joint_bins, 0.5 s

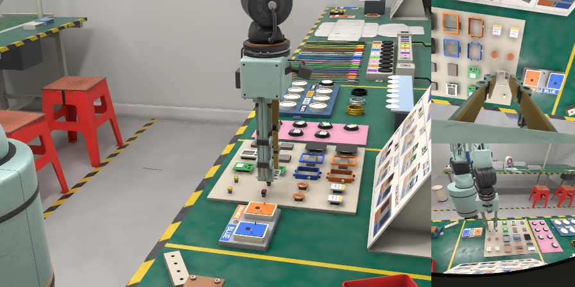R joints 63 35 128 3 16 24, 306 -525 875, 2 0 -100, -100 0 -2, 39. Torso joints 113. Camera -788 -753 1371, 89 28 -37, 28 -96 -4

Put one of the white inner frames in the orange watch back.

155 127 141 129 116 101 53 128
